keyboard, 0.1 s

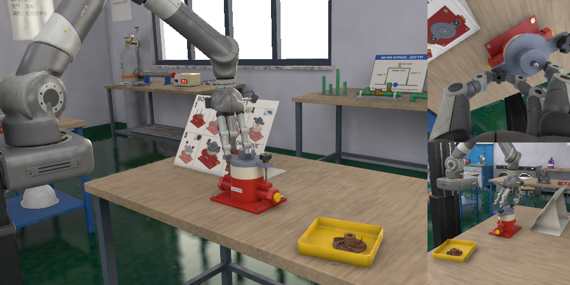R 28 320 1315, 0 100 0, 24 0 -97, 23, tips 0 -25 175, 30 97 175, 0 22 177, -30 103 173. Base. Camera 484, -1 23 97, 100 5 0

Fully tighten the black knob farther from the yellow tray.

> e5 x13
